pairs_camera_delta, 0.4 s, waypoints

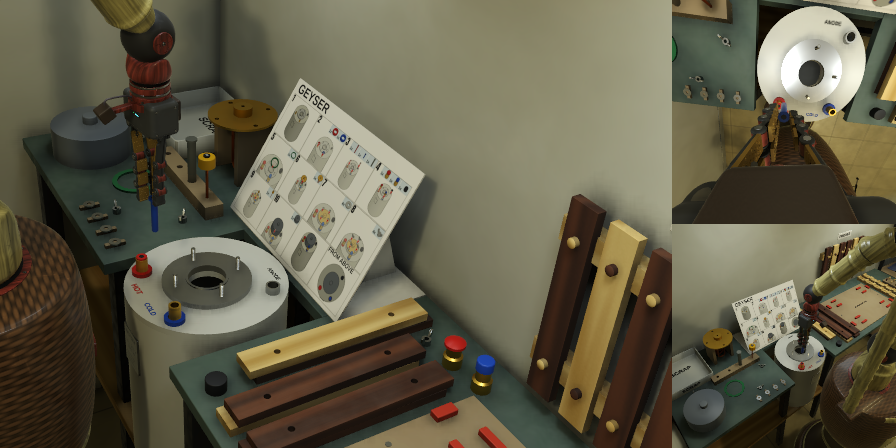R -308 -56 1530, -8 84 54, 65 46 -61, 17. Base. Camera 986, 7 -84 -54

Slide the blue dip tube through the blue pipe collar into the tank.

position x=+43 y=+71 z=-89 rotation rx=-0.8 ry=+0.2 rz=-0.3 grip=-5 | base forward=+0 left=+0 turn_left=+0.0
